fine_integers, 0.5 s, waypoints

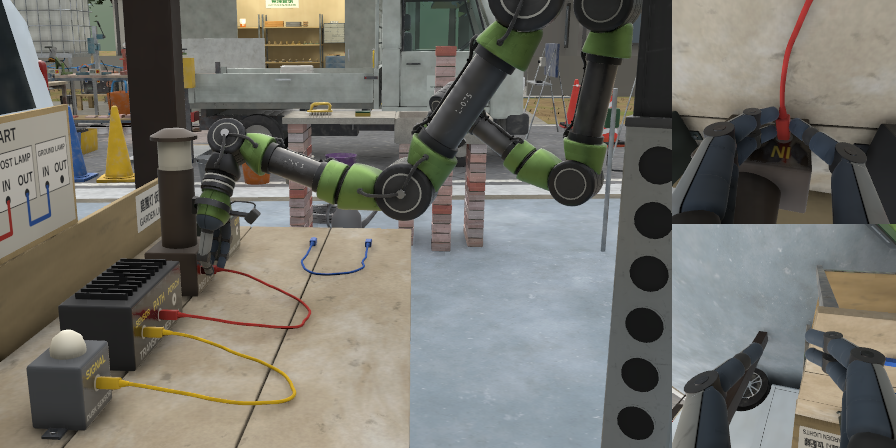R 539 -261 951, 33 -3 -95, -57 79 -22, 46, tips 0 -32 146, 12 31 147, -12 31 147. L 598 436 875, 19 -8 -98, -37 92 -15, 11, tips 0 14 144, 12 -14 146, -12 -14 147. Base. Camera -399 1438 1290, 56 -79 -23, -82 -58 -1
53948,-26148,95114,-8998,26838,-1918,4649,0,-3238,14568,1152,3121,14662,-1152,3120,14662,59771,43591,87478,-5828,29100,-1792,1126,0,1415,14410,1152,-1417,14631,-1152,-1425,14669,0,0,0

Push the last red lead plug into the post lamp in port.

53892,-26091,95150,-9000,26838,-1930,4670,0,-3247,14581,1151,3156,14667,-1151,3156,14667,60430,39961,91548,-2201,28789,-544,4582,0,3200,14481,1151,-3164,14606,-1151,-3104,14639,0,0,0
